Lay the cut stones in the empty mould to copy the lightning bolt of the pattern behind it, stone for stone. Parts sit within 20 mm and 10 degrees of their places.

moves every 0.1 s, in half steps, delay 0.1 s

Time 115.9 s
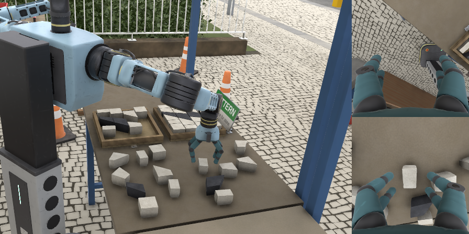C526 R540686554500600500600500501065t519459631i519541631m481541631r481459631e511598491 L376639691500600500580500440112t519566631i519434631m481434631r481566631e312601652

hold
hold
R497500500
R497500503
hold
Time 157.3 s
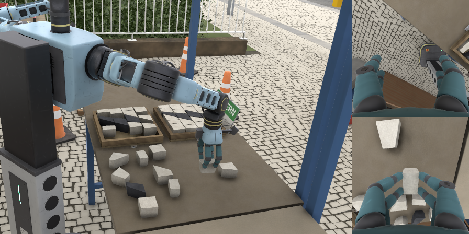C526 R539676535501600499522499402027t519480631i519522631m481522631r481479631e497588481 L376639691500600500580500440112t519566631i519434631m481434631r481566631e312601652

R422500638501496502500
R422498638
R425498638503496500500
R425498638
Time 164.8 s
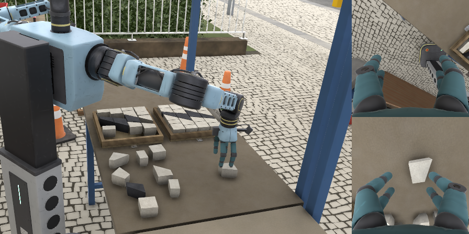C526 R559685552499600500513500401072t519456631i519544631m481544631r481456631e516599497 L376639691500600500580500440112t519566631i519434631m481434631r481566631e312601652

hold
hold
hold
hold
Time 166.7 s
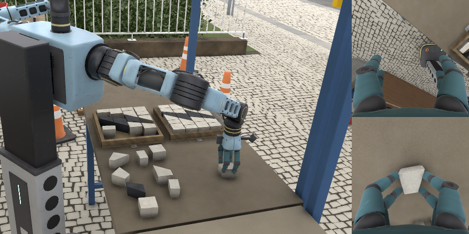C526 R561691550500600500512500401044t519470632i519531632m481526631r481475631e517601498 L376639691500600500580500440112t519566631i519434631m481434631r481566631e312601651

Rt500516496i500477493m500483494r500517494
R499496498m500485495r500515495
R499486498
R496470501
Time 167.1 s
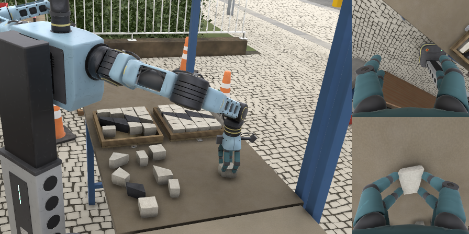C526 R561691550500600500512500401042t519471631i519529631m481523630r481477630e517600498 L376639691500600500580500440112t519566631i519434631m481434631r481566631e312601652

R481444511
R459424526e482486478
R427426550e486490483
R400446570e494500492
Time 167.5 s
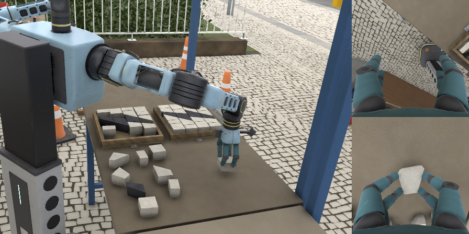C526 R557681552500600500512500401042t519471631i519529631m481523630r481477630e514598495 L376639691500600500580500440112t519566631i519434631m481434631r481566631e312601652

R381470586
R375486591
R374494592
R372498590
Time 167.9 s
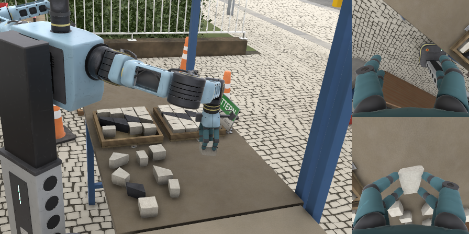C526 R537676566501600499512499401042t519471631i519529631m481523630r481477630e516600497 L376639691500600500580500440112t519566631i519434631m481434631r481566631e312601652

R372498590501498502500
R374500589
R374498589
R374498589e544550606
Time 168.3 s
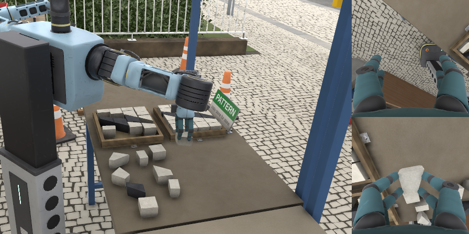C526 R517676580501600499512499401042t519471631i519529631m481523630r481477630e521605506 L376639691500600500580500440112t519566631i519434631m481434631r481566631e312601652

R374498589
R375498591
R374498589
R374498589
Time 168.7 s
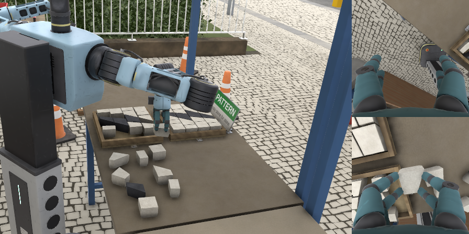C526 R492676597501600499512499401042t519471631i519529631m481523630r481477630e528617534 L376639691500600500580500440112t519566631i519434631m481434631r481566631e312601651

R375496588
R375496588e466536656
R374498586501498502500
R375498588
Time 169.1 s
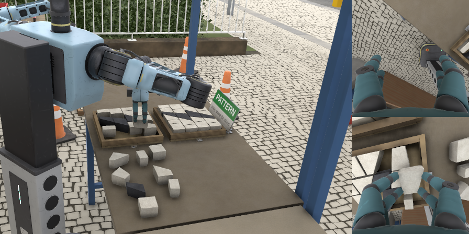C526 R470676612501600499512499401042t519471631i519529631m481523630r481477630e522624561 L376639691500600500580500440112t519566631i519434631m481434631r481566631e312601651

R375498588
R375498588
R375500588
R381500583
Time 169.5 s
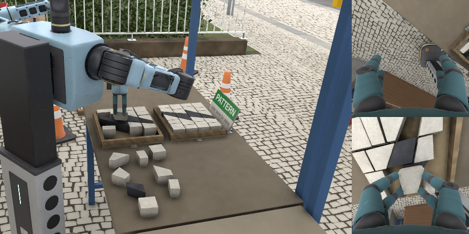C526 R448677628501600499513498401042t519471631i519529631m481523630r481477630e506627584 L376639691500600500580500440112t519566631i519434631m481434631r481566631e312601651

R417500556504498502500
hold
R491498505
hold
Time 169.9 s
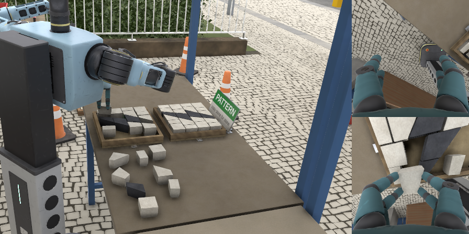C526 R434677637501600499514499401042t519471631i519529631m481523630r481477630e496627592 L375639692500600500580500440112t519566631i519434631m481434631r481566631e312601651

hold
hold
hold
hold
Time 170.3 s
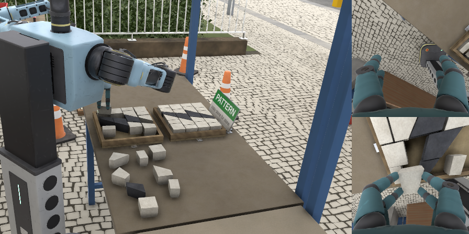C526 R434677637500600500514500401042t519471631i519529631m481523630r481477630e496627592 L376639691500600500580500440112t519566631i519434631m481434631r481566631e312601651

R503498497
hold
hold
hold
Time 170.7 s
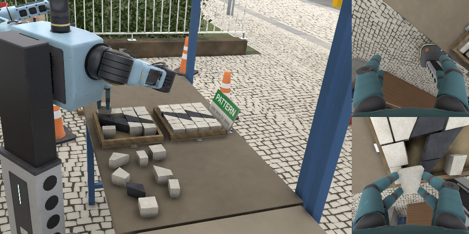C526 R435677637500600500514500401042t519471631i519529631m481523630r481477630e496627592 L376639691500600500580500440112t519566631i519434631m481434631r481566631e312601651

hold
R499508496
R501522494500498500500
R502536496t500515496i500477493m500486496r500514496
R502542496
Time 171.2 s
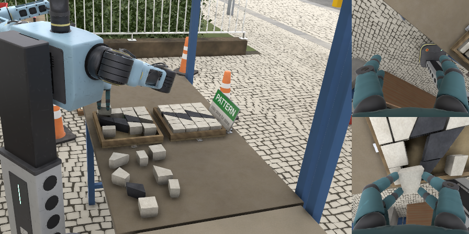C526 R435679637500600500514500401042t519471631i519529631m481523630r481477630e496628591 L376639691500600500580500440112t519566631i519434631m481434631r481566631e312601651

R502534496
R500524497
R500510497
hold
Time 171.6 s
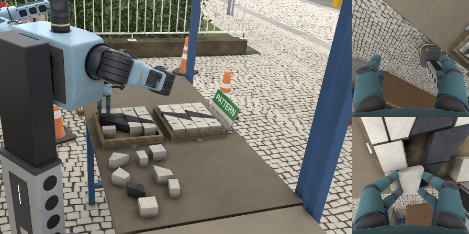C526 R435685637500600500515500401042t519471631i519529631m481523630r481478630e496630590 L376639691500600500580500440112t519566631i519434631m481434631r481566631e312601651

hold
hold
R500498497
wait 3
R502498496t500508498i500488497m500493498r500507498
R502498496500498500500t500499500i500499500m500499500r500499500
Rt500498500i500502500m500502500r500498500
Rt500496500i500504500m500504500r500496500
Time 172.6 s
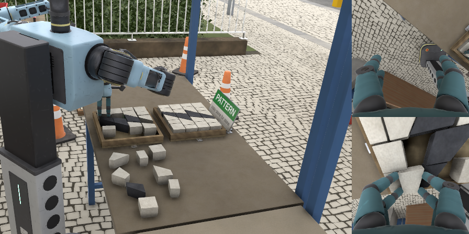C526 R435686636500600500515500401044t519470631i519530631m481524630r481476630e496630590 L376639691500600500580500440112t519566631i519434631m481434631r481566631e312601651

Rt500491500i500510500m500513500r500487500
R499496496t500493500i500507500m500513501r500487501
R500484497
R500472497
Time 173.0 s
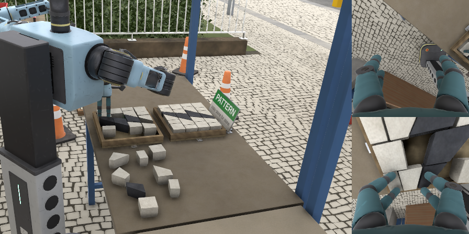C526 R435685636500600500516500401059t519462631i519538631m481535631r481465631e496630590 L376639691500600500580500440112t519566631i519434631m481434631r481566631e312601651

R500474497
hold
Rm500501500r500499500
hold
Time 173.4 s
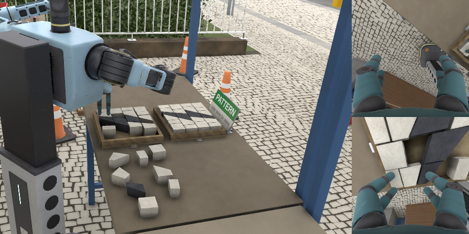C526 R435682636500600500516500401060t519462631i519538631m481538631r481462631e497629591 L376639691500600500580500440112t519566631i519434631m481434631r481566631e312601651

hold
B499502499
B497509495
B495518490
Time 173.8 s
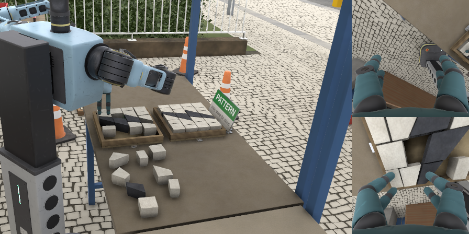C526 R435682636500600500515500401060t519462631i519538631m481538631r481462631e496629591 L376639691500600500580500439112t519566631i519434631m481434631r481566631e312601652

B492528485
B490537481
B488544478
B487549475
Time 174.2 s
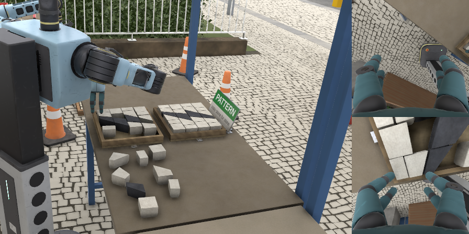C526 R424682640500600500510500400060t519462631i519538631m481538631r481462631e482629592 L368639699500600500576500435112t519566631i519434631m481434631r481566631e302601663

B485553472
B485555470
B485556470
B485555471
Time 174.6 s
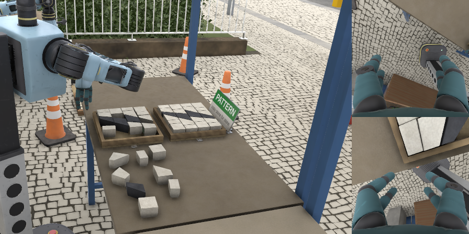C526 R410682647500600500502500400060t519462631i519538631m481538631r481462631e467629593 L358639710500600500571500429112t519566631i519434631m481434631r481566631e292601677

B486553473
B487548475
B488542478
B490535481
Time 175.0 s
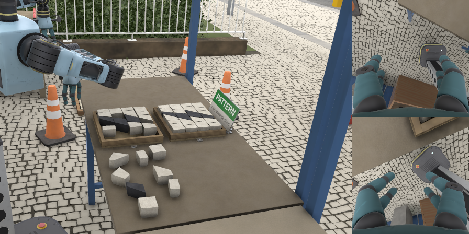C526 R395682656500600500494500400060t519462631i519538631m481538631r481462631e448629597 L349639722500600500565499424112t519566631i519434631m481434631r481566631e280601695

B493527486
B495517491
B498508496
hold
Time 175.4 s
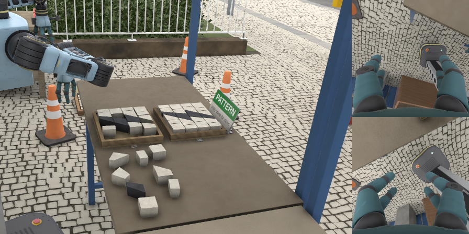C526 R389682660500600500490500401060t519462631i519538631m481538631r481462631e437629599 L345639728500600500562499421112t519566631i519434631m481434631r481566631e275601706

hold
hold
hold
hold
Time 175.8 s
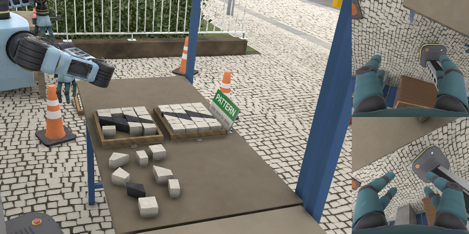C526 R389682659500600500490500401060t519462631i519538631m481538631r481462631e437629600 L346639728500600500562500421112t519566631i519434631m481434631r481566631e274601706

hold
hold
hold
R532500458500508500500t500492500i500509500m500509500r500491500
